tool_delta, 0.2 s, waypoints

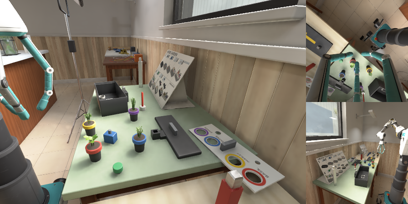R -267 148 284, 0 100 0, -43 0 90, 33, tips 0 -22 200, 20 12 200, -20 12 200. Base. Camera 362, 0 41 91, 100 -1 0

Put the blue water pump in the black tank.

R500500500500500500495t500503499i498499499m502499499
